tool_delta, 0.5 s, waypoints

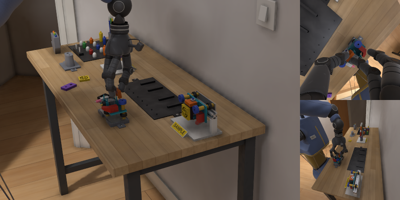R -133 651 1502, -7 99 -14, -51 -16 -85, 27, tips 0 -13 177, 15 60 178, -15 11 176. Base. Camera 759, -2 42 91, 100 5 0

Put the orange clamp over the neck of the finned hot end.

R499500502500500500485t500503499i500500500m500494498 B500500500
